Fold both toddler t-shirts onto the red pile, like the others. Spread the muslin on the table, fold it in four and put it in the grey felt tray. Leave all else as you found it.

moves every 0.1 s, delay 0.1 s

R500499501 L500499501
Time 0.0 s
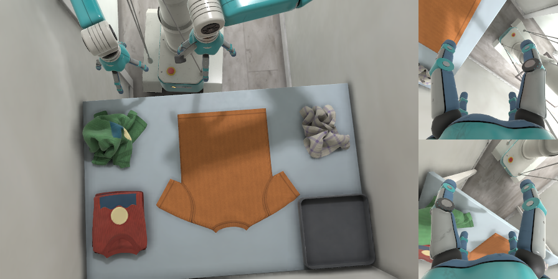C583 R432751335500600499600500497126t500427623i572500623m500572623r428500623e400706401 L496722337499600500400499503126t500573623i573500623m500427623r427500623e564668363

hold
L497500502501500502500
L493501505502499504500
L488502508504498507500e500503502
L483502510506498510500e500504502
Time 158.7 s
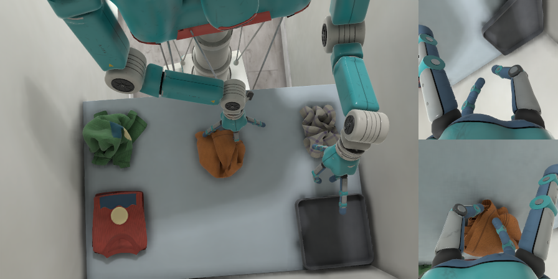C583 R520776290508594467515466407024t500481623i597500608m500519623r404500608e445709319 L575721251489585449598519509022t500517623i596500609m500482623r404500609e583706343

Rt500505500m500495500
Rt500505500m500495500
Rt500505500m500494500
Rt500505500m500494500
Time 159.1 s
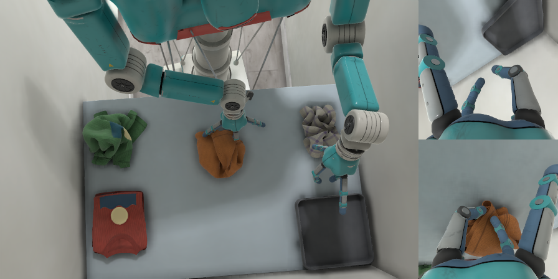C583 R520776290508594467515466407013t500487623i597500608m500514623r404500608e445709319 L575721251489585449598519509022t500517623i596500609m500482623r404500609e583706343

Rt500505500m500494500
Rt500505500m500494500
Rt500505500m500494500
Rt500505500m500492502
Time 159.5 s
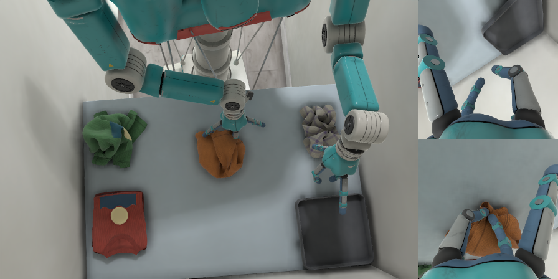C583 R520776290508594467515467407000t500494623i597500608m500507624r404500608e445709319 L575721251489585449598519509022t500517623i596500609m500482623r404500609e583706343

Rt500506499m500492500
Rt500507499m500491499
Rt500514491i499500501m500474485r502500502
Rt500526479i496500503m500457465r504500503
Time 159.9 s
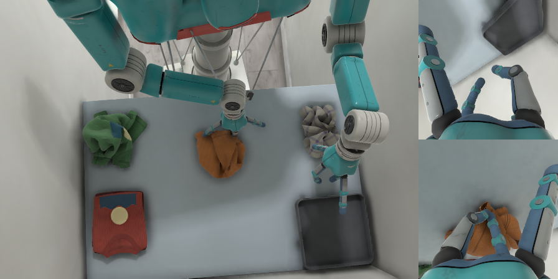C583 R520776290508594467515467407000t500496625i597500608m500505627r404500608e445709319 L575721251489585449598519509022t500517623i596500609m500482623r404500609e583706343

Rt500534465i494500505m500447440r505500504
Rt500532468r505500504
Ri495500504r505500504
Rt500530470i495500504r505500504
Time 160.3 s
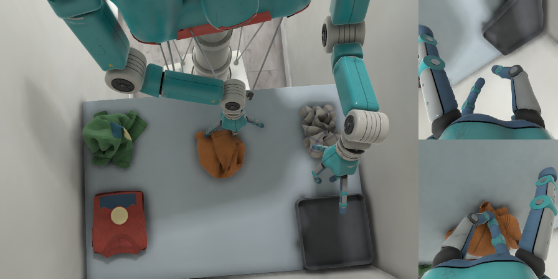C583 R520776290508594467515467407000t500500622i591500613m500504627r409500612e445709319 L575721251489585449598519509022t500517623i596500609m500482623r404500609e583706343

Ri495500504r506500504
Ri494500504r506500504
Rr506500504
Ri498500501r506500503
